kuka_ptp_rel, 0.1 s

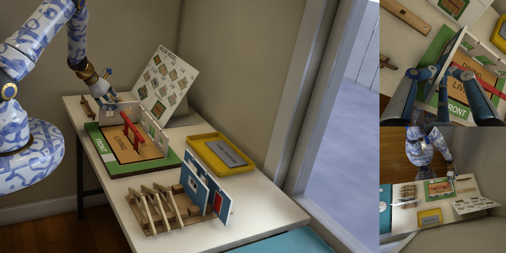R joints -32 47 22 109 82 -38 39, 490 347 97, 58 5 -81, 7 -100 -1, 2, tips 0 -13 146, 3 5 145, -7 5 144. Torso joints 577. Base. Camera 43 -1010 764, 47 76 -46, 88 -46 13

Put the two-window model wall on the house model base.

PTP_REL {A1 -0.08, A2 0.15, A3 -0.04, A4 0.03, A5 -0.25, A6 -0.05, A7 0.32}
GRIP(14.5)
